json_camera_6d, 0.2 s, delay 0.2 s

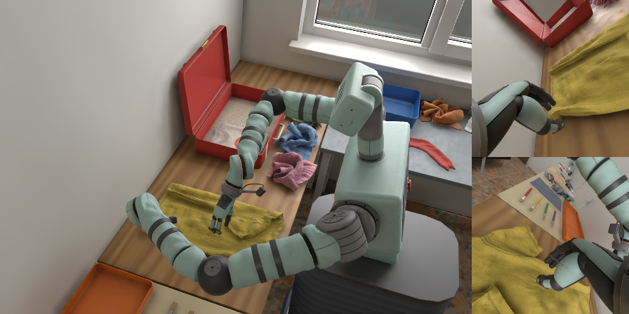R -41 214 1388, -4 74 68, -62 51 -59, 24, tips 13 21 104, 18 58 105, 4 58 106. L -249 204 1401, -3 74 67, 11 67 -73, 28, tips 12 -19 104, 18 -60 105, 3 -60 105. Base. Camera 1171, 4 -74 -67
{"right": {"position": [-0.041, 0.214, 1.388], "rotation": [0.780, 0.446, -0.439, -0.624, 0.509, -0.593], "gripper": 0.024, "thumb": [0.013, 0.021, 0.104], "index": [0.018, 0.058, 0.105], "middle": [0.004, 0.058, 0.106]}, "left": {"position": [-0.249, 0.204, 1.401], "rotation": [0.994, -0.051, 0.101, 0.109, 0.672, -0.732], "gripper": 0.028, "thumb": [0.012, -0.019, 0.104], "index": [0.018, -0.060, 0.105], "middle": [0.003, -0.060, 0.105]}, "base": [0.000, 0.000, 0.000]}

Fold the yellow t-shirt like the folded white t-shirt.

{"right": {"position": [-0.032, 0.277, 1.346], "rotation": [0.820, 0.406, -0.404, -0.571, 0.527, -0.630], "gripper": 0.024, "thumb": [0.013, 0.021, 0.104], "index": [0.018, 0.058, 0.105], "middle": [0.004, 0.058, 0.106]}, "left": {"position": [-0.275, 0.201, 1.421], "rotation": [0.995, -0.033, 0.098, 0.096, 0.665, -0.740], "gripper": 0.029, "thumb": [0.012, -0.019, 0.104], "index": [0.018, -0.060, 0.105], "middle": [0.003, -0.060, 0.105]}, "base": [0.000, 0.000, 0.000]}
